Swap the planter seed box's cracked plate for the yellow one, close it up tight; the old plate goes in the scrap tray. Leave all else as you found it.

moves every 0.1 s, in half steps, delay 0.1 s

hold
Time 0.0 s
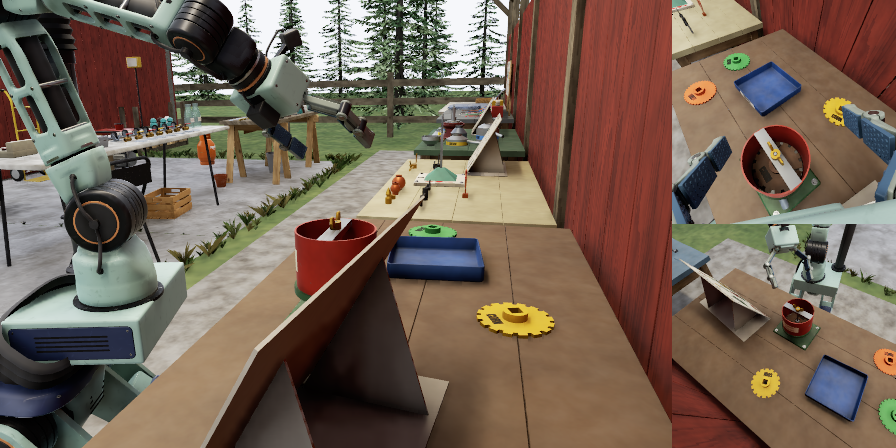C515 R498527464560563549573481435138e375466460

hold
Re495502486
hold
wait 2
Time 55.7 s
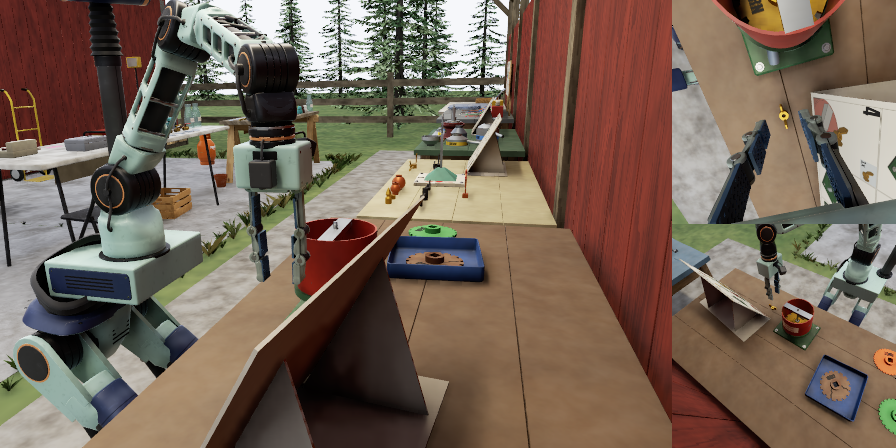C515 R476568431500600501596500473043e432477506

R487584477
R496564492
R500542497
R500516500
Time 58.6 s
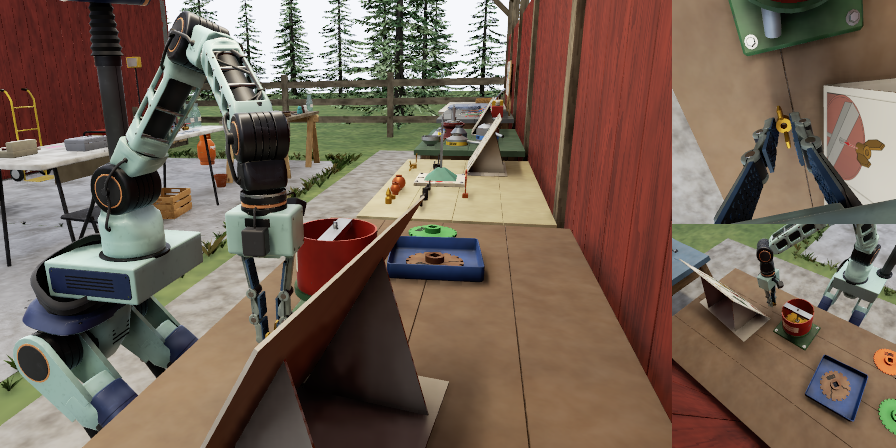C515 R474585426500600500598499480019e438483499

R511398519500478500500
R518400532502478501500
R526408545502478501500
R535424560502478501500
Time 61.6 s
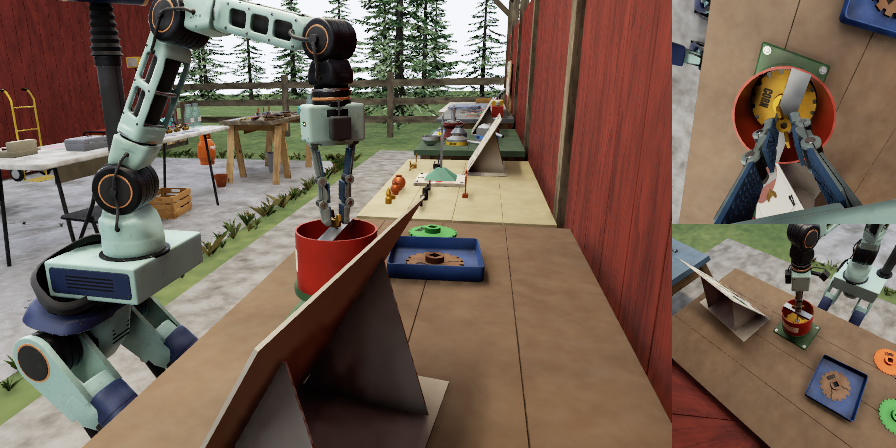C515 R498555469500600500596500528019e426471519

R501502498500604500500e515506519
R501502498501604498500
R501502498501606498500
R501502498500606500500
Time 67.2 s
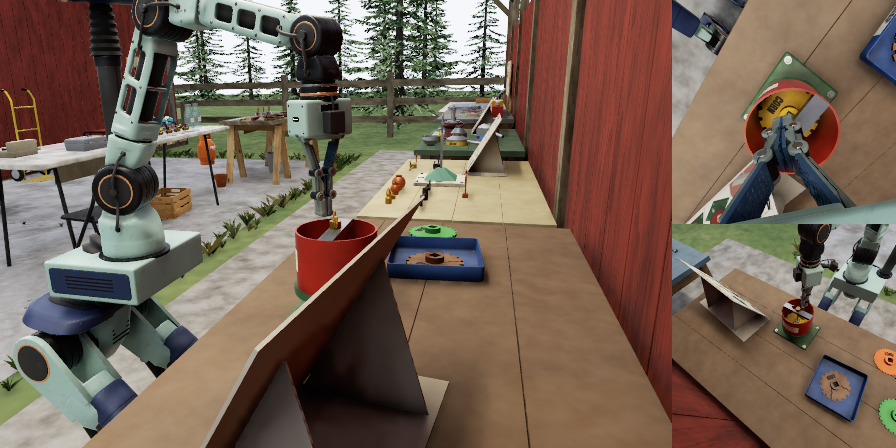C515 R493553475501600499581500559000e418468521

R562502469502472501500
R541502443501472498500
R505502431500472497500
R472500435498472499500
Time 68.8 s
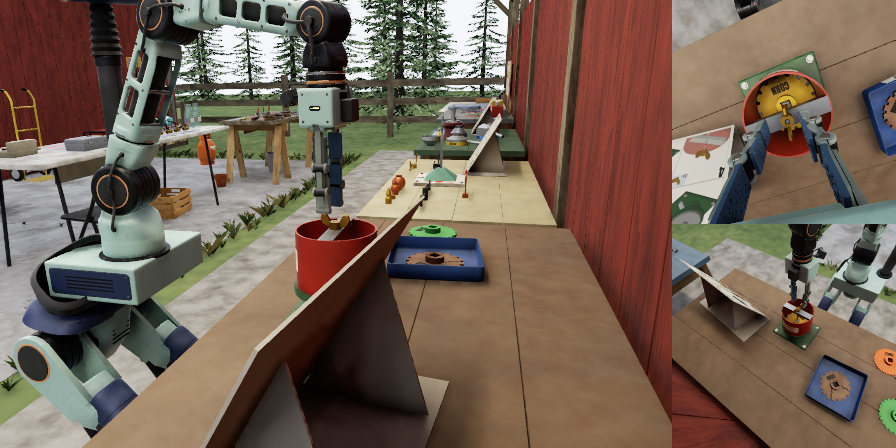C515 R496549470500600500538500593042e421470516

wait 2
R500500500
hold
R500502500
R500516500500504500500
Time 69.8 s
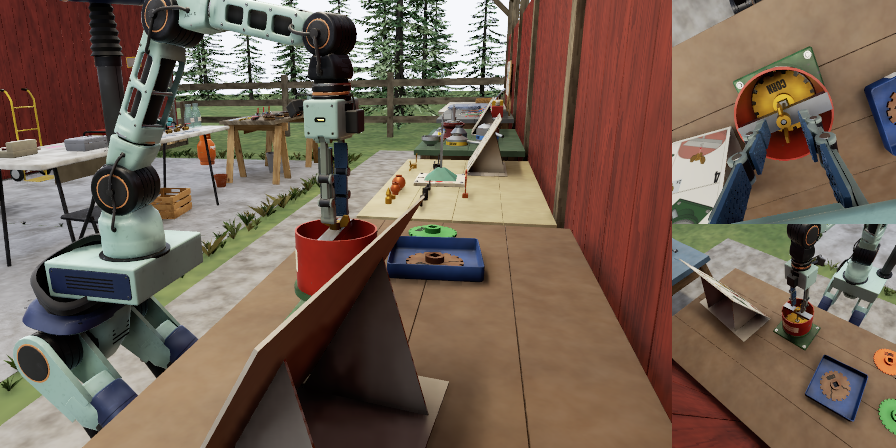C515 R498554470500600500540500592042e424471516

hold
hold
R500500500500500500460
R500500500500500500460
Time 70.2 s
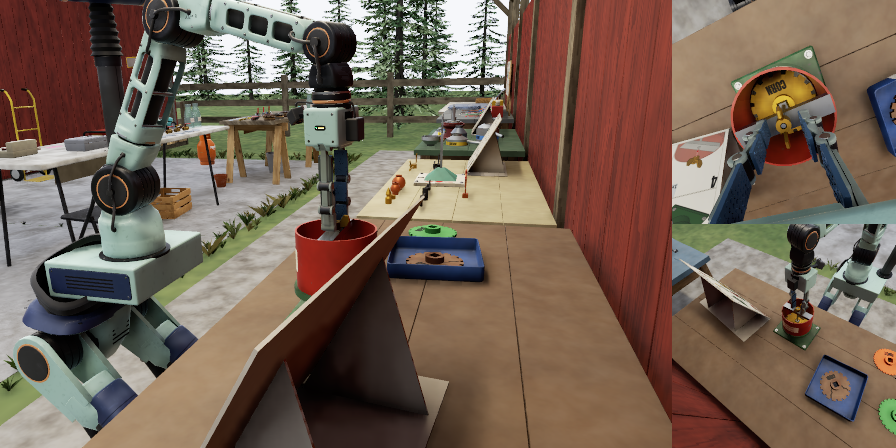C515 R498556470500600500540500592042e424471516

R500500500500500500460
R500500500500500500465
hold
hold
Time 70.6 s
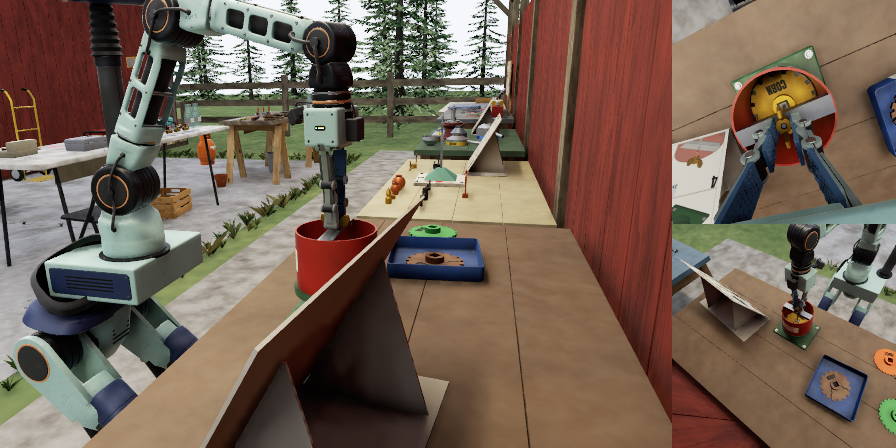C515 R498556470500600500540500592019e424471516

hold
hold
R500500500500538500500
R500500500500576500500e512502514
R500500500500590500500
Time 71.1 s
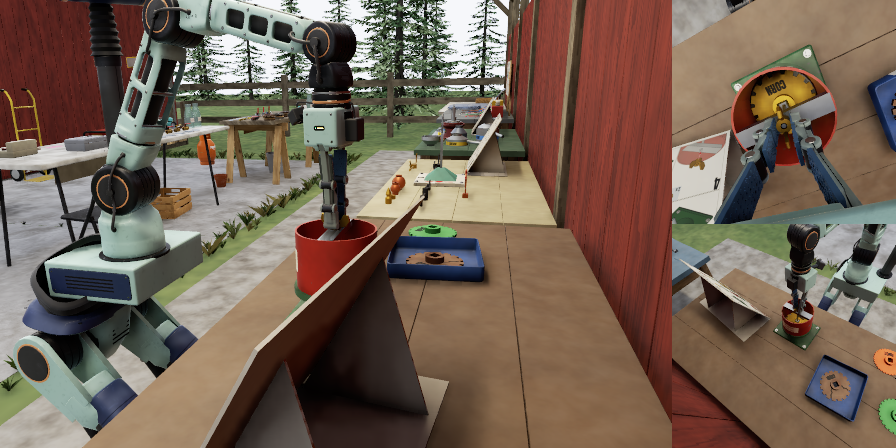C515 R498556470500600500550500587019e424471516

R500500500500590500500
R500500500501590498500
R500500500501588498500
R500500500501588498500
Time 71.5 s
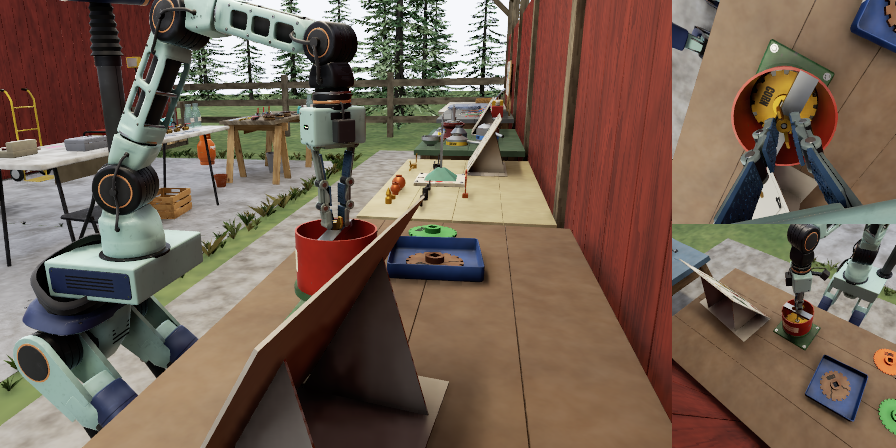C515 R498556470500600499590500544019e426472519

R500500500501590498500
R500500500500592500500
R500500500500590500500
R502500501500588500500
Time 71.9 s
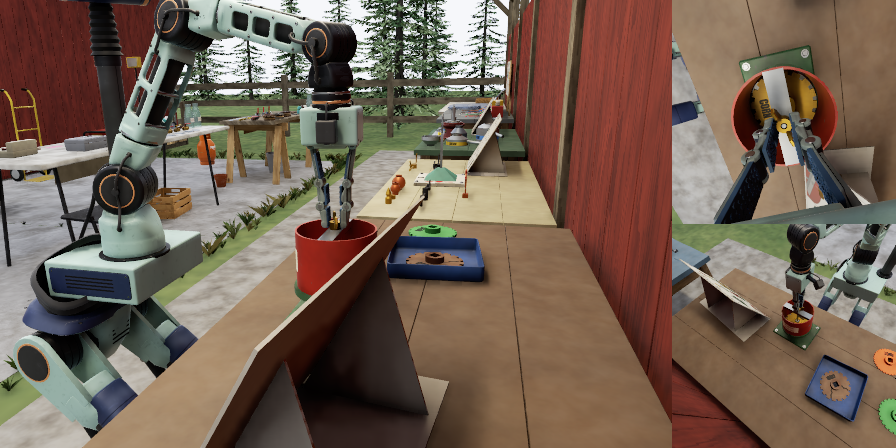C515 R498556470500600500595500470018e428472522

R502500501500590500500
R500500500500592500500e514508518
R500500500501590498500
R500500500500482500500
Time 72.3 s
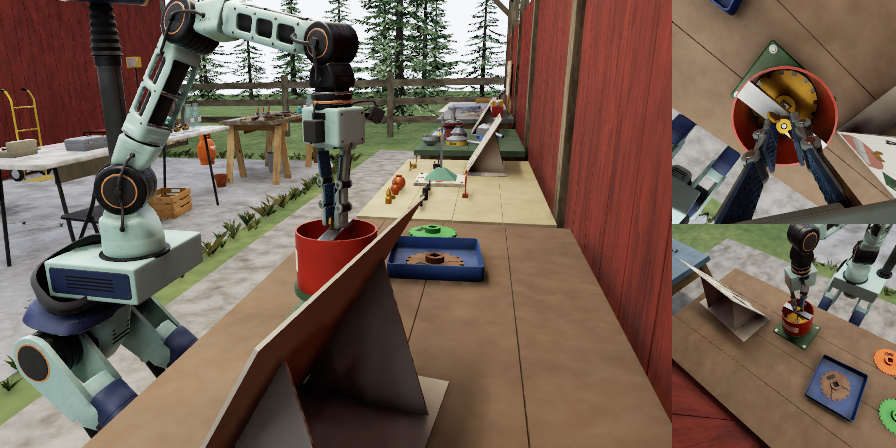C515 R498556470500600500558500419019e430473525

hold
hold
hold
hold
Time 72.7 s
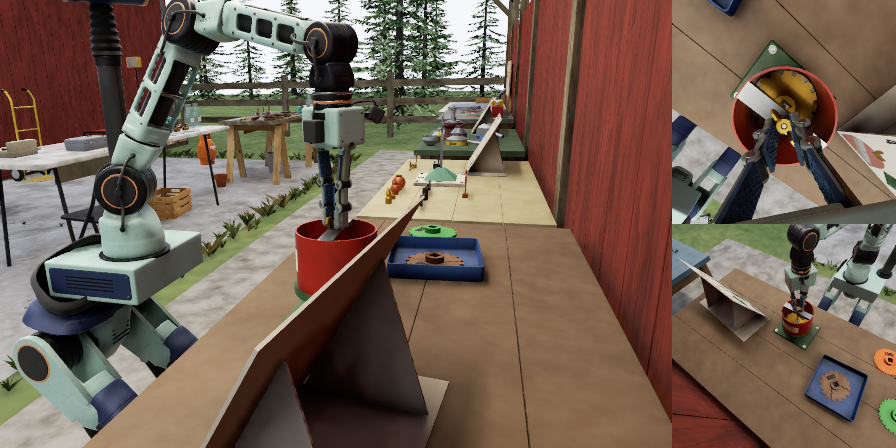C515 R498556470500600500564500423018e430473524

R500500500500498500532
hold
hold
hold
hold
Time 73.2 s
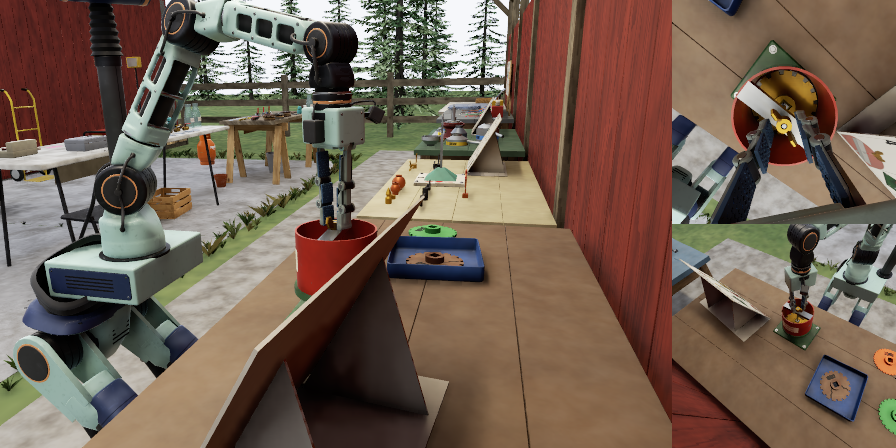C515 R498556470500600500564500423040e430473524

hold
R500496500
R500478500
R500460500500500500540
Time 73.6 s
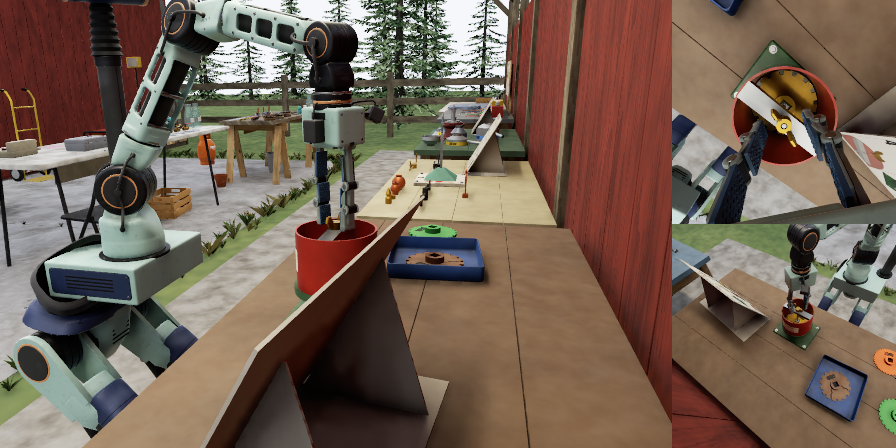C515 R498556470500600500564500423050e430473524

R497452500504502495540
R497454498507504488540
R489454491512508481540
R478456486516510477540
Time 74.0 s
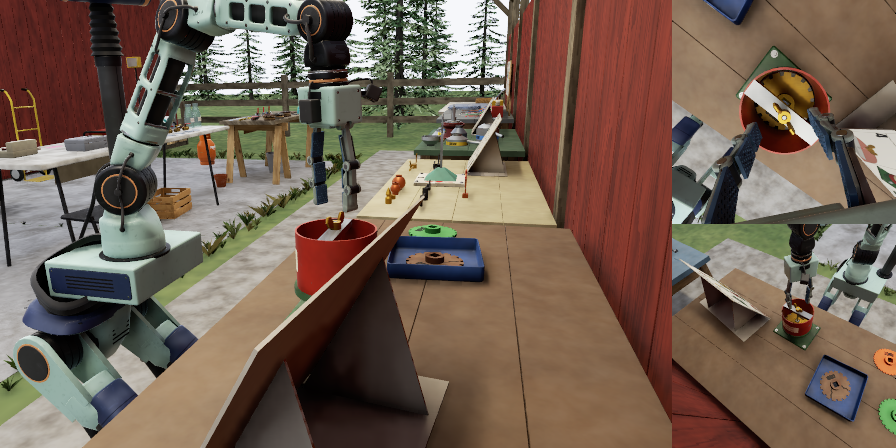C515 R498547469504600502563499423073e426471523

R464468477516510472540
R455482470518510471537
R452494468518510471500
R450500466518510471500
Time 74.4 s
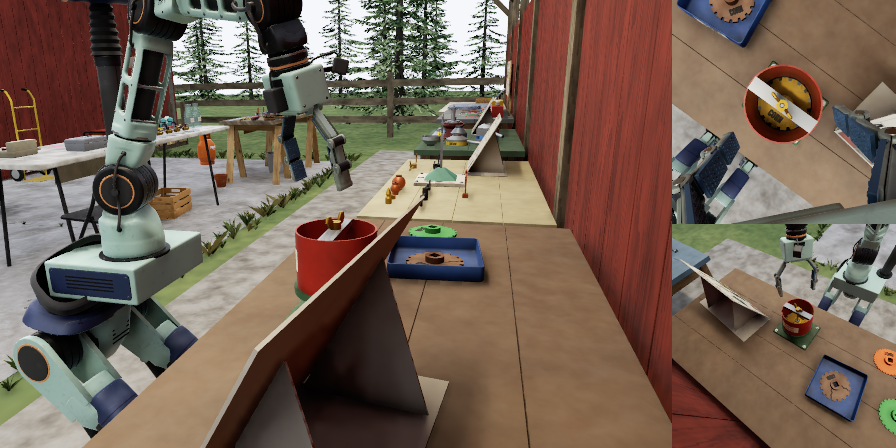C515 R491540465524596513557497418129e414467519

R450504469518510471500
R452506468518512471500
R452506468516512472500
R452506468516510472500
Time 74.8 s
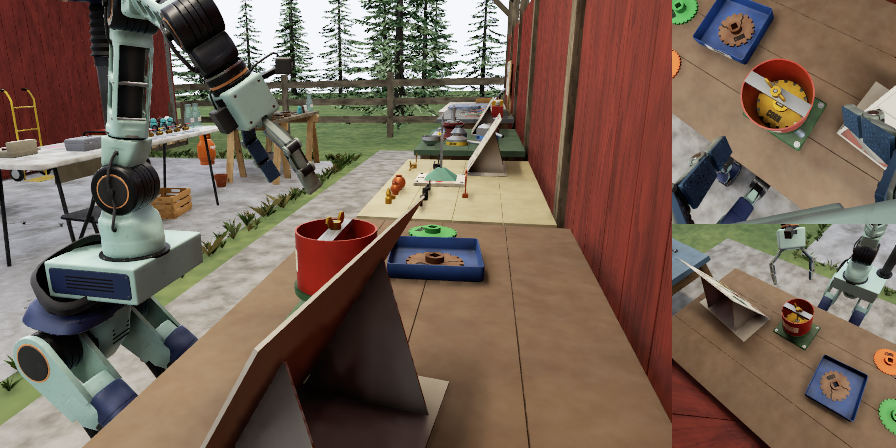C515 R480540458546586523549497413138e404464516

R452508470518508473500
R458510473516508477500
R470508480511506483500
R481504488507504491500
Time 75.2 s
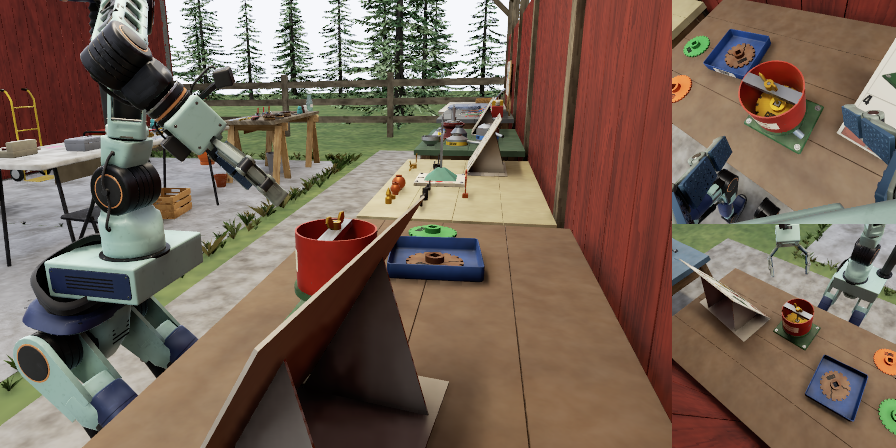C515 R470542451564571529542499409138e404465512

R492502494504502495500
hold
R500500500
hold
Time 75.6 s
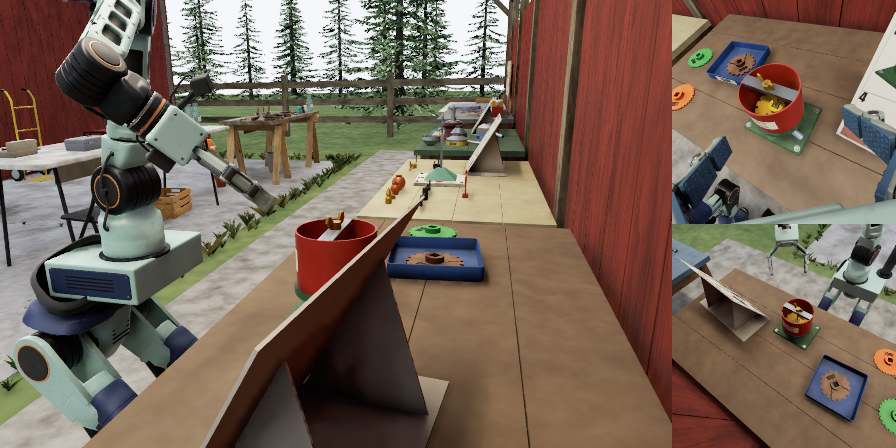C515 R468542449568567530541500409138e405466509

hold
hold
hold
hold
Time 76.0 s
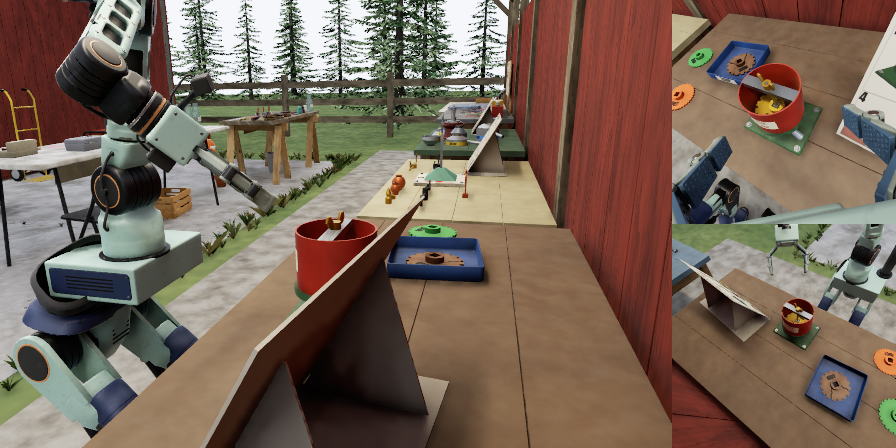C515 R468542449568567530541500409138e405466510

hold
hold
hold
hold
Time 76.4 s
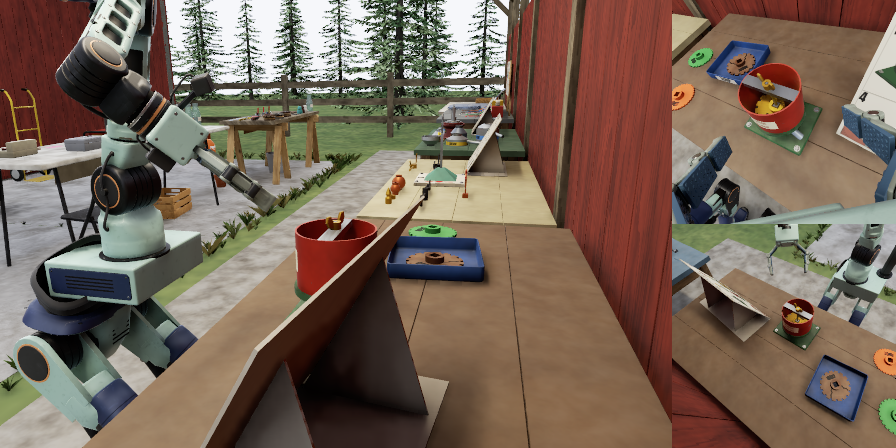C515 R468542449568567530541500409138e405466510

done
